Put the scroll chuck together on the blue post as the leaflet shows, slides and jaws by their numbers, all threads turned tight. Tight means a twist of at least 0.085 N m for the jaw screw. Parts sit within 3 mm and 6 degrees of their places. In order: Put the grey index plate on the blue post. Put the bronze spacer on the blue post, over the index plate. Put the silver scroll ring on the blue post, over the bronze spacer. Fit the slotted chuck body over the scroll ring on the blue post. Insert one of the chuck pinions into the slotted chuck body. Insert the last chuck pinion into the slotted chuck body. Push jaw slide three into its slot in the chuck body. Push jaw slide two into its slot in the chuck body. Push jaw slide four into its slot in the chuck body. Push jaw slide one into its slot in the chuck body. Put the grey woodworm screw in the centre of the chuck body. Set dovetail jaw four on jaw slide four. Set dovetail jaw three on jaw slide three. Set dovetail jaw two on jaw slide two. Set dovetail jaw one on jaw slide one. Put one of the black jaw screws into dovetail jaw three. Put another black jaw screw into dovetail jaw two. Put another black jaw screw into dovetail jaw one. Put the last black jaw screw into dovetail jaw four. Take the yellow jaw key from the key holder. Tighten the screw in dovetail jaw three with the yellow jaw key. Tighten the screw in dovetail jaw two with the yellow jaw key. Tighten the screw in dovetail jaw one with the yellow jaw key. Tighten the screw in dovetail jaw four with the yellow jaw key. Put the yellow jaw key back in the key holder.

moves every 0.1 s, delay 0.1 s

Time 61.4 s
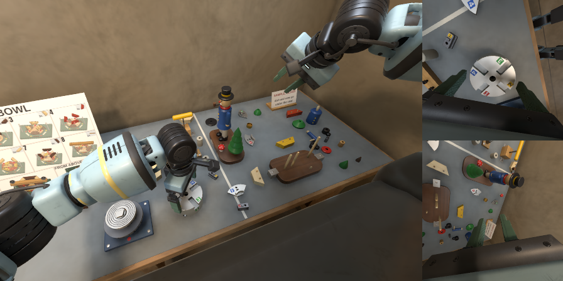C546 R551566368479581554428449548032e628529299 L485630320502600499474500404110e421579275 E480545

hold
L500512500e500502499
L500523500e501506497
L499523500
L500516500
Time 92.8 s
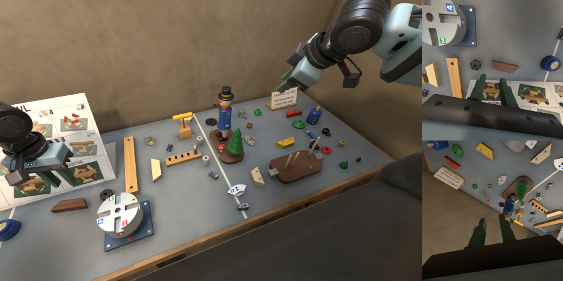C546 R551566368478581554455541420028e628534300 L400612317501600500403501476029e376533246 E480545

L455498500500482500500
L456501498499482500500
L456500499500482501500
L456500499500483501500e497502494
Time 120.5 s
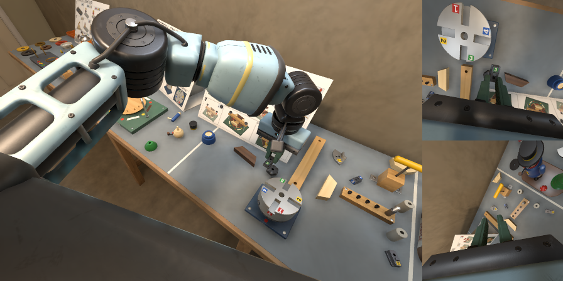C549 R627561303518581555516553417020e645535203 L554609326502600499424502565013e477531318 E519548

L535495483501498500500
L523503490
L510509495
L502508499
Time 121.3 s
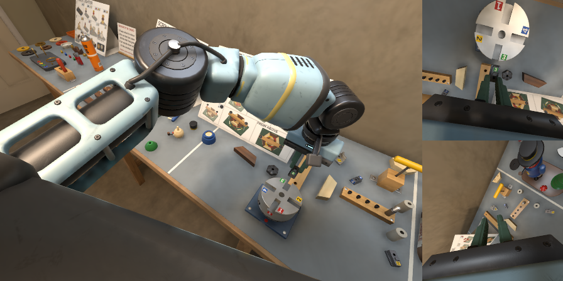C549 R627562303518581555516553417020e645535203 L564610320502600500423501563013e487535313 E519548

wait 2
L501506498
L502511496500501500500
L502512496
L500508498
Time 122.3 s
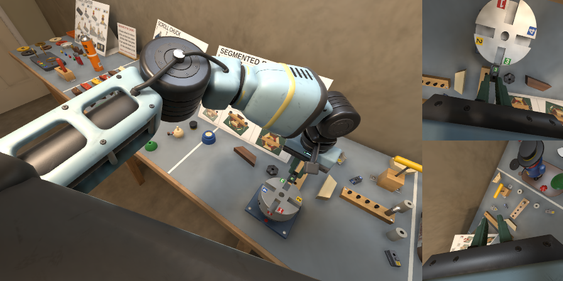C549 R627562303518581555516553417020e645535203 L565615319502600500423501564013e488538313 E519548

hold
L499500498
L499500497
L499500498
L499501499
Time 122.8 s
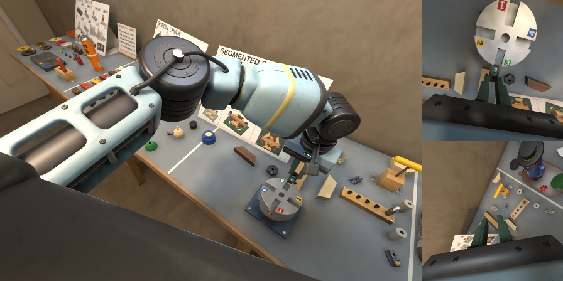C549 R627562303518581555516553417020e645535203 L564615318502600500423501564013e488538313 E519548

L499501499
L498501498
L497501496e500496500
L496500495
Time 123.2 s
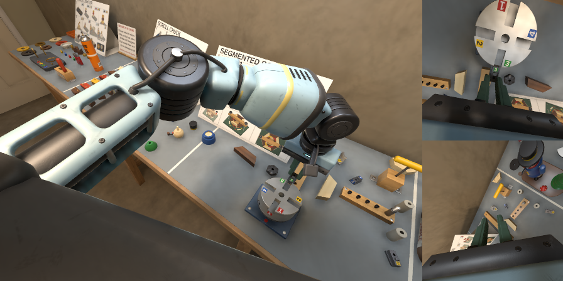C549 R627562303518581555516553417020e645535203 L564615318502600501423501564013e487537313 E519548

L495500493
L493501491
L499500499500500500500
L500501499498501502500
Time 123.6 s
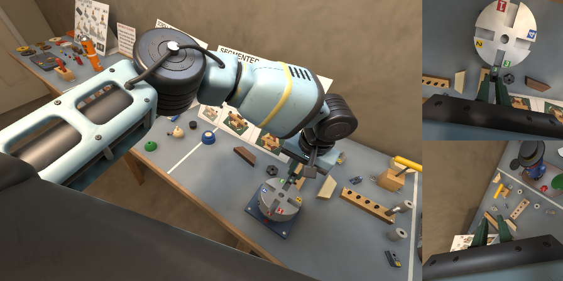C549 R627562303518582555516553417020e644535203 L563615318503600502423501563013e486536313 E519548

hold
hold
L501500499500500500500
hold
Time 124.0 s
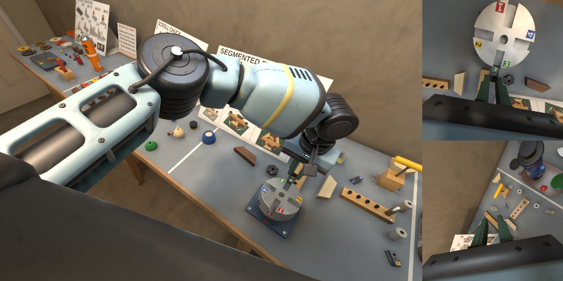C549 R627562303518581555516553417020e645535203 L564615318502600500423501564013e487537313 E519548

hold
L503500501499500500500
L505500502
L504500502
hold
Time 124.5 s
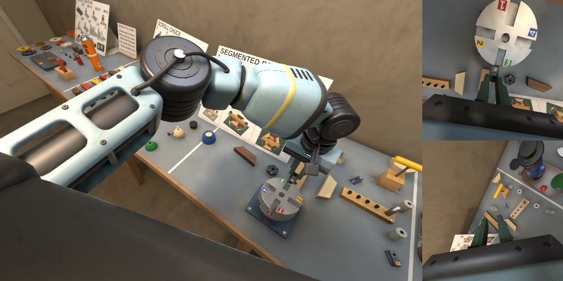C549 R627562303518581555516553417020e645535203 L565615318502600499423502564013e489538312 E519548

hold
hold
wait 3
L499499500
L497498500
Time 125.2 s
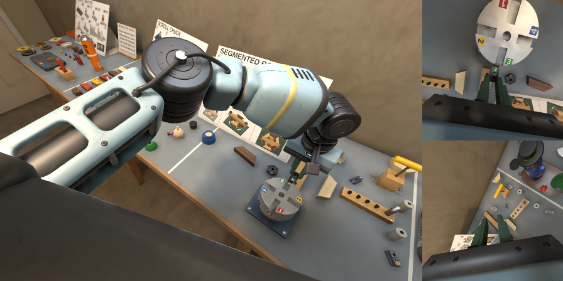C549 R627562303518581555516553417020e645535203 L565615318502600500423502564013e489538312 E519548

L496497500
L497498499
hold
L500501499500501501500
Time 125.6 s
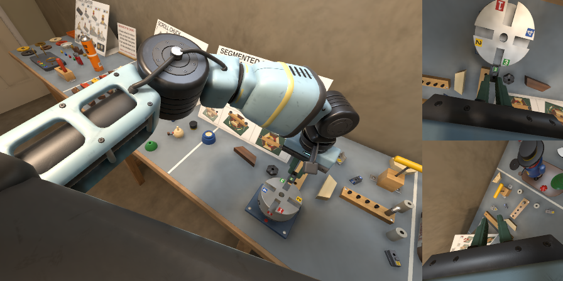C549 R627562303518581555516553417020e645535203 L564614318502600500423502564013e487537313 E519548

L499501499
L498501497
L496500496
L495500494499500500500
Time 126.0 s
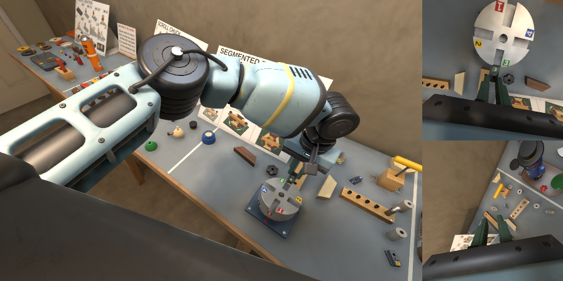C549 R627562303518581555516553417020e645535203 L563615318502600501424501565013e487537313 E519548

L494500492
L493501490
L500500499499500501500
hold
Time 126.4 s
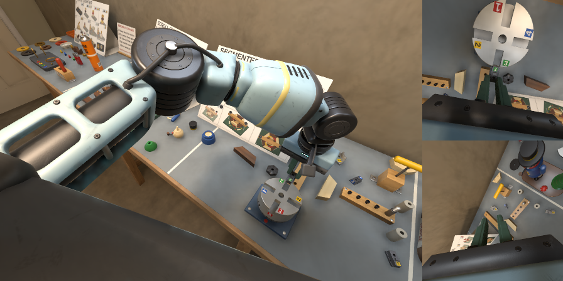C549 R627562303518582555516553417020e644535203 L563614318503600502423501564013e486536313 E519548

L500501498
hold
hold
hold
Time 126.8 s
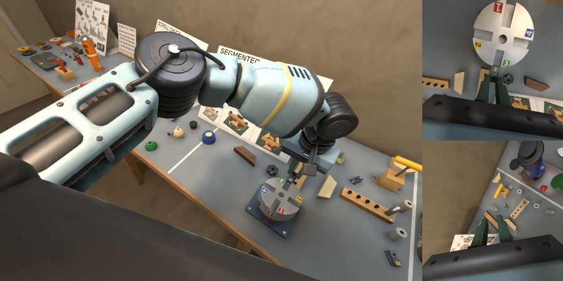C549 R627562303518581555516553417020e645535203 L563614318502600501423501564013e487537314 E519548

L502501500498501501500
L504501502497501502500
hold
L502500501
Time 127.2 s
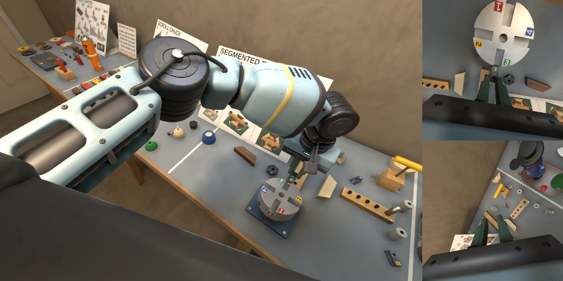C549 R627562303518581555516553417020e645535203 L564615318501600498424502565013e489538313 E519548

hold
hold
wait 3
L498500500
L496499500500498500500
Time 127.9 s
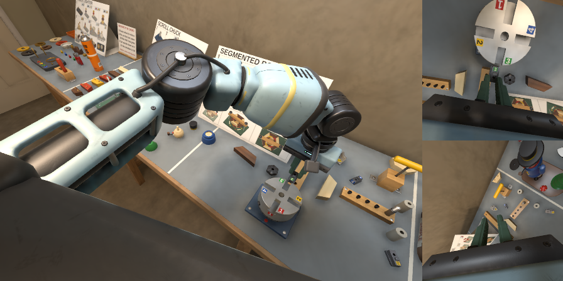C549 R627562303518581555516553417020e645535203 L564615318500600498424502565013e488539313 E519548

L496500500500497500500
hold
L499501499
L499501498
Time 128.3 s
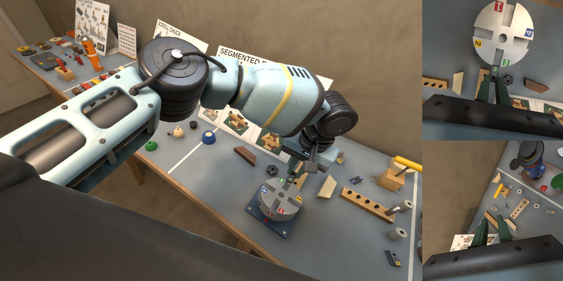C549 R627562303518581555516553417020e645535203 L563615318501600498422501563013e487538313 E519548

L498501498
L497500497
L497499496
L497500496
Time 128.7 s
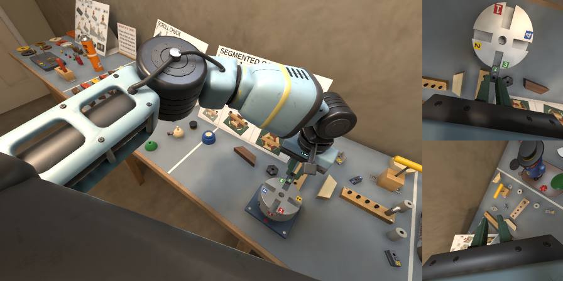C549 R627562303518581555516553417020e645535203 L562615317501600498422501563013e486538314 E519548

L497500496
L496500494
L495500493
L494500492
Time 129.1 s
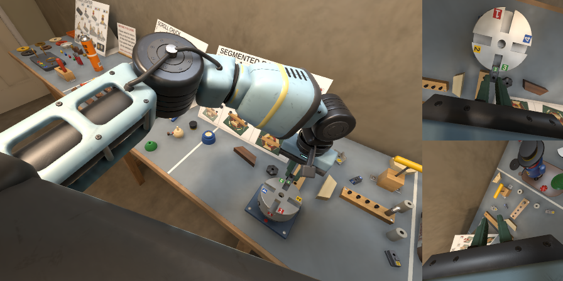C549 R627562302518582555516553417020e644535203 L561615316501600500422501562013e485536314 E519548

L499499499500500500500
L499500499499500501500
hold
hold
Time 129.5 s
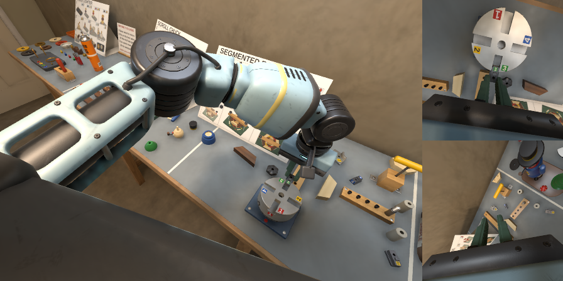C549 R627562303518581555516553417020e645535203 L561615317502600500422501562013e485537315 E519548

hold
hold
L499500499499501500500
L499500497
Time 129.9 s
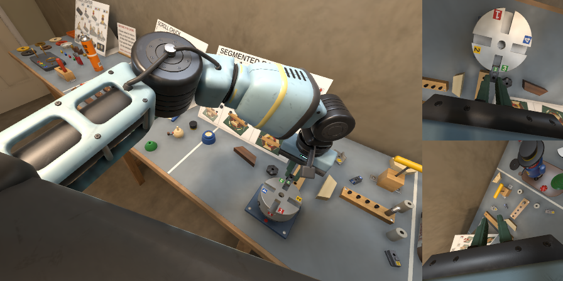C549 R627562303518581555516553417020e645535203 L561615316501600499422501562013e485537315 E519548

L498500496
L497500495
L496500494
L495500493
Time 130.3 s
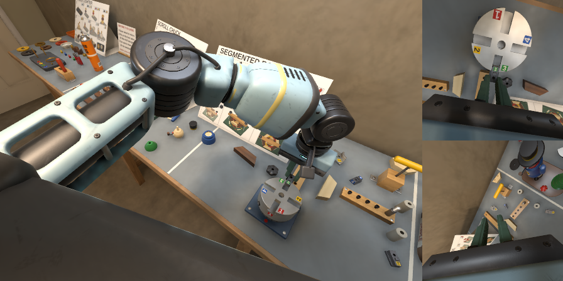C549 R627562302518582555516553417020e644535203 L561615316502600500422502562013e484537315 E519548

L494500491
hold
L499499499500500500500
hold
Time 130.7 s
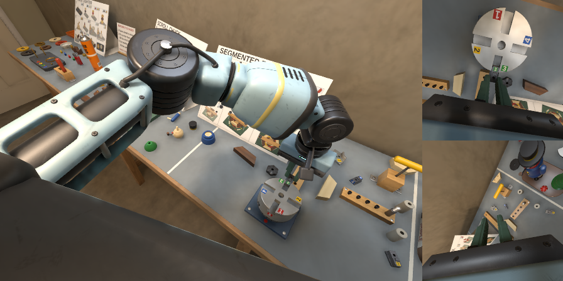C549 R627562302518582555516553417020e644535202 L561615316503600501422502562013e484536315 E519548

hold
hold
hold
hold
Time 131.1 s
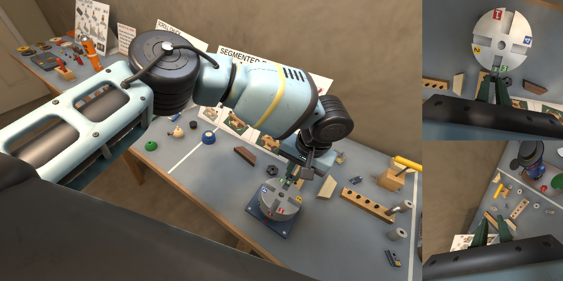C549 R627562302518581555516553417020e645535203 L561615316503600501422502562013e484536315 E519548

L499499499499500501500
L499500499497500502500
L499500499496500503500
L499500499496501503500
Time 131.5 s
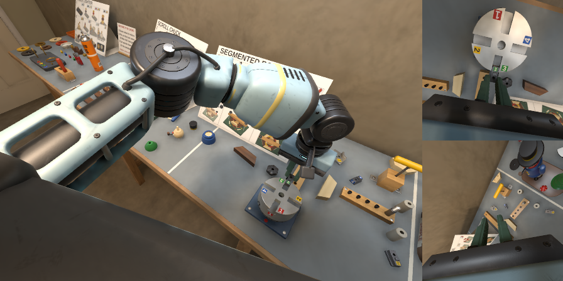C549 R627562303518581555516553417020e645535203 L561615316501600498422502562013e485538314 E519548

L499500499495501503500
L500500499495500504500
L500500499496500503500
L499500498
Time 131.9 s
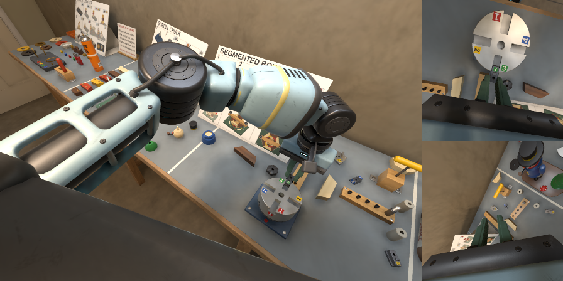C549 R627562303518581555516553417020e645535203 L561616316496600491422502562013e488541313 E519548

L498500497
L497499497
L497499497500500501500
L498499497
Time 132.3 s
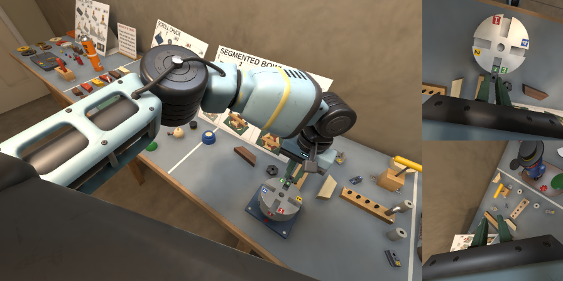C549 R627562303518581555516553417020e645535203 L560616315496599491422502562013e487540314 E519548

L498499498
hold
hold
hold
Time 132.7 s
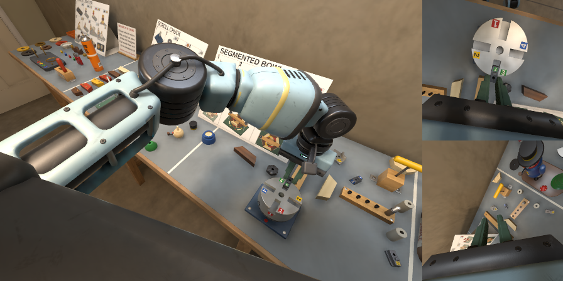C549 R627562303518581555516553417020e645535203 L560616314495599491422502562013e487540314 E519548

L500500500500500500510
L500500500500500500508
hold
hold
L500500499
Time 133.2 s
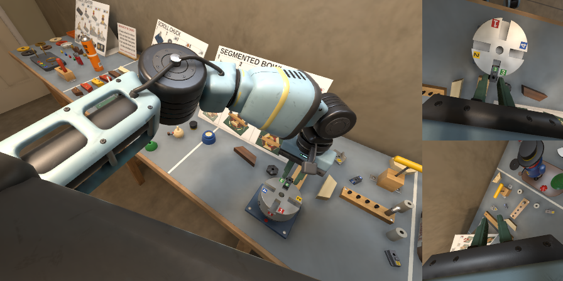C549 R627562303518581555516553417020e645535203 L560616314495599491422502562021e487540314 E519548

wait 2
L503499504503500497500
L506499509506500495500
L504499510507500494500
L500499509506499495500
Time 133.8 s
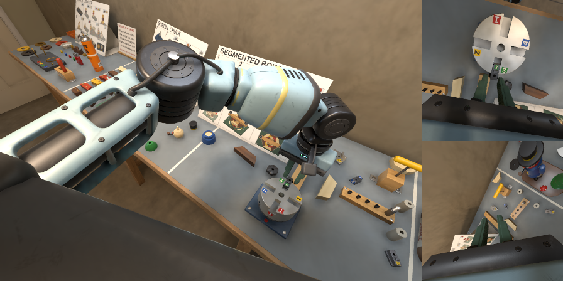C549 R627562303518581555516553417020e645535203 L561615317500600497422502563021e485539315 E519548

L494499506e491491504
L489500502
L490500498
L492500494
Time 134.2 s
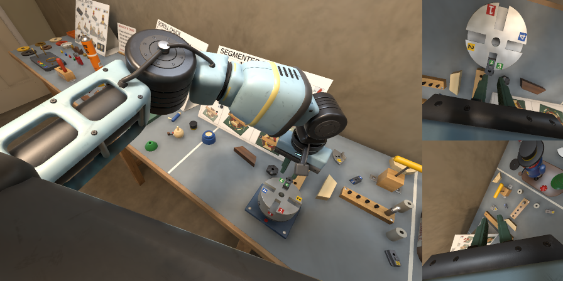C549 R627562303518581555516553417020e645535203 L559615319503600501422502562021e481536317 E519548

L495500494
L497500495
hold
hold
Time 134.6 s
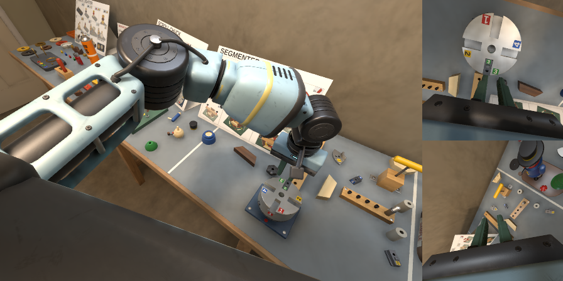C549 R627562303518581555516553417020e645535203 L557615317503600501421502562021e480535317 E519548

hold
hold
R497505495497493501509 L501489501
R495512489493485502500 L503476504
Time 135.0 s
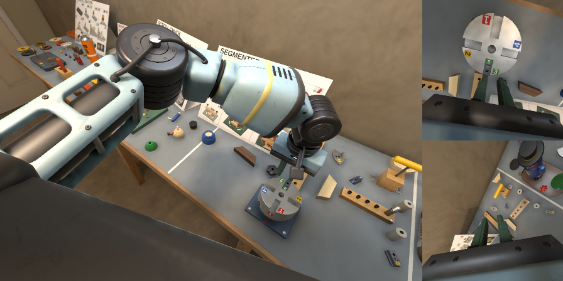C549 R626563302515583554519551416026e645536202 L557614317503600501421502562021e480535317 E519548

R493518483490477501500 L500461505
R492523479487472501500 L493456504501500500500e487473501
R492525477485470500500 L476464509504500499500e473470506
R492524477485469498500 L461476514505500498500e459474510
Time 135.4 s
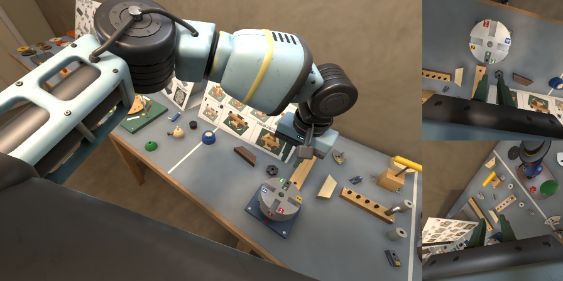C549 R623572293496591540550537422029e644538199 L553597320504600504422500562021e473524318 E519548

R492523477486468496500 L453481518506500498500
R493525476486468495500 L452483518506500498500
R495529476486469493500 L453485516506500499500
R496533477487469492500 L454484517506500499500e452483500
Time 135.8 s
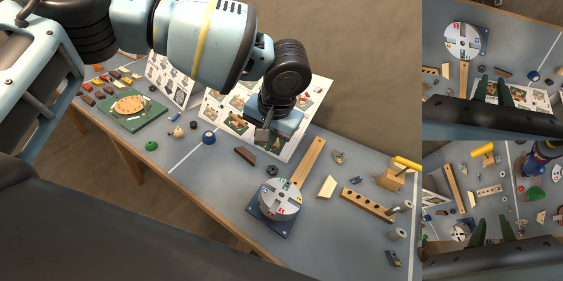C549 R621583283490598516584518449029e645540200 L533590328507599514422497562021e452516322 E519548

R497542479489471491500 L454483517507500499500
R498551481492475492500 L453483517507500498500
R498555487495482494500 L453484517506500498500
R499554492497489495500 L454484517506500498500e450495490
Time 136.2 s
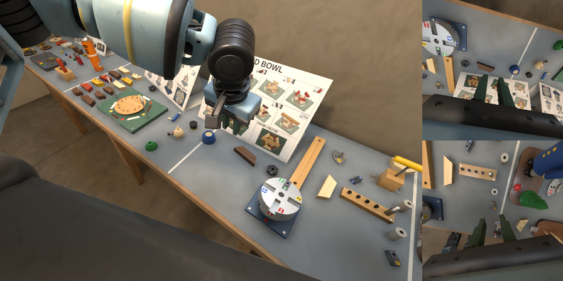C549 R620604275498600501598503482029e645543202 L512582336510596524421493561021e430511319 E519548

R500547496498494497500e500505507 L454484517506500498500e451495487
R501538498499497499500 L454483517507500498500
R501525501 L454482517507500498500
R499518499 L454485517506500499500
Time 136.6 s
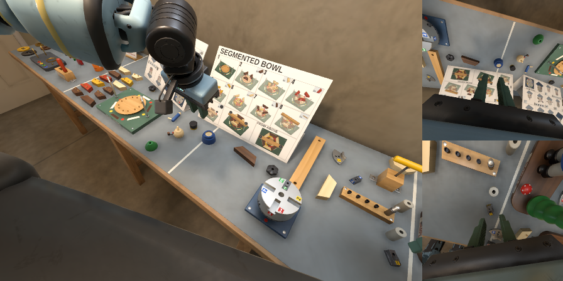C549 R620621274500600499599500488029e645546205 L492575344513593534421489560021e407512312 E519548

R500508500 L455484517507500499500
L455484517507500498500e457512477
L455484518507500498500e459515474
L455483518507500498500e463517474
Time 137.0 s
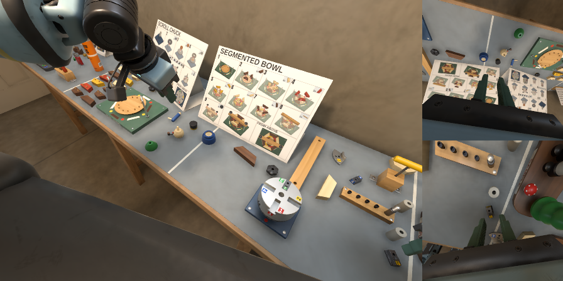C549 R620623274500600499599500488029e645546205 L471567352515588544421484559021e388517302 E519548

L455483518506500498500e466520474
L456484518507499498500e470520474
L461488516506499498500
L468491513505500499500
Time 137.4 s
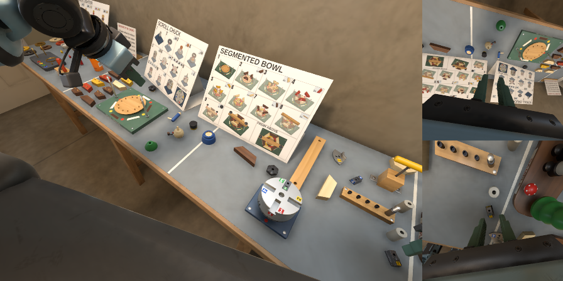C549 R620623274500600499599500488029e645546205 L452560359518583552420481557021e375526291 E519548

L480500508503500500500
L491508504
L498507501
hold
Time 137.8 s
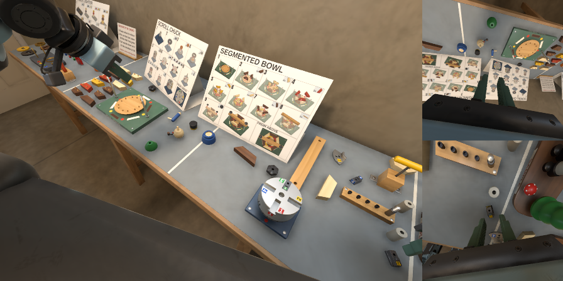C549 R620623274500600499599500488029e645546205 L446561361518582554420480556021e372530288 E519548

hold
hold
R497511505 L500500500
R496523509
R496528508
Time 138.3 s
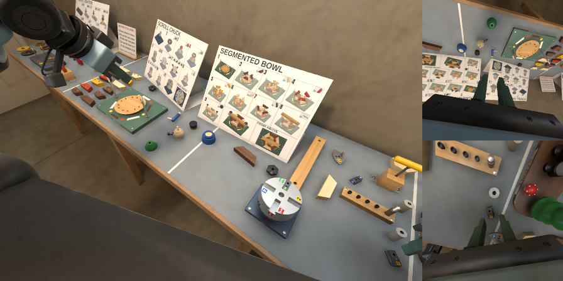C549 R619626275500600499599500488029e645547209 L446561361518582555420480556021e372530288 E519548

R497526506
R498520503e499503511
R500513501e499501507
R500506500
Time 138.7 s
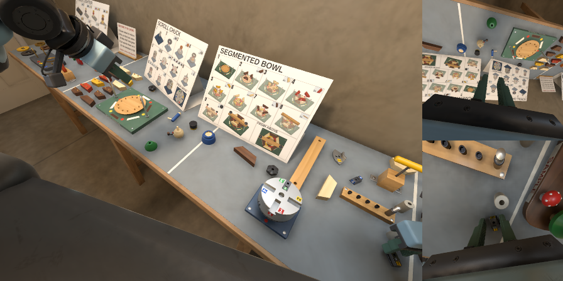C549 R618636277500600499599500488029e645549213 L446561361518582555420480556021e372530288 E519548

hold
hold
hold
R500500500500499500470
hold
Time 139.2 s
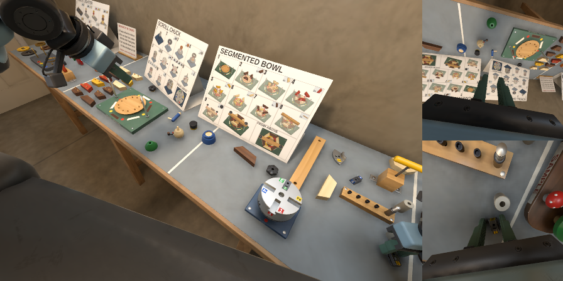C549 R618637277500600499599500488029e645550213 L446561361518582554420480556021e372530288 E519548

hold
hold
hold
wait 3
R500486500
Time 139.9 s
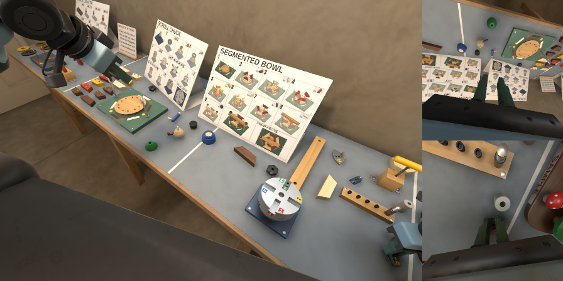C549 R618637277500600499599500489013e645550213 L446561361518582554420480556021e372530288 E519548

R499472500500502500500
R493463502500509500500
R486464504500517500500
R478473506500525500500
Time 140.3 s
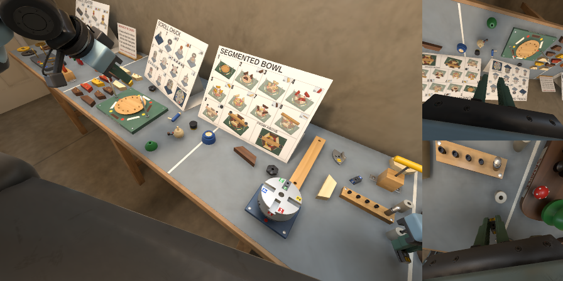C549 R614622278500600500596500471013e645546211 L446561361518582555420480556021e372530288 E519548

R473485508500531500500e499494517
R471491509500533500500e498495522
R471491508500534501500e497496522
R471491508500534501500
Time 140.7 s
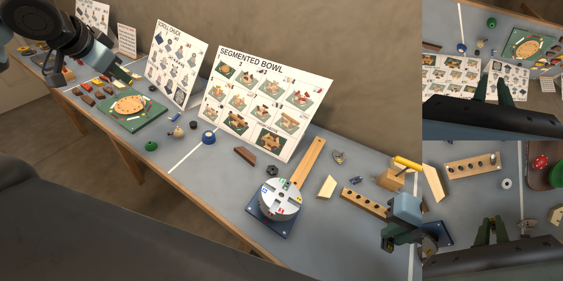C549 R603617281500600500574500433013e644544219 L446561361517582554420480556021e372530288 E519548

R471491508500535500500
R471491508500535500500
R471491508500534500500
R471491508500534501500e492495526
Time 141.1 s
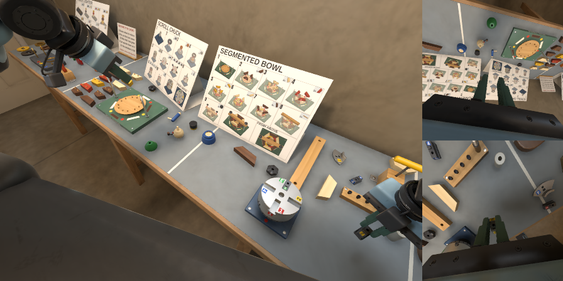C549 R591614285501600500532500405013e642544229 L446561361518582555420480556021e372530288 E519548

R471491508500534501500e491494526
R471491508500535500500e490495526
R471490508500535500500e488496527
R472491508500533500500e488496526
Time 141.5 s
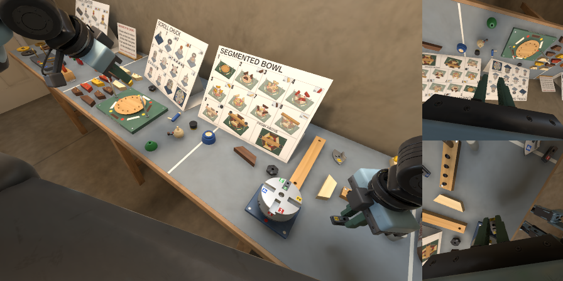C549 R578610288500600500481500402013e637541241 L446561361518582555420480556021e372530288 E519548

R474492508500531500500e488497524
R477494507500527501500e489497520
R482498504500522501500
R489504502500514500500
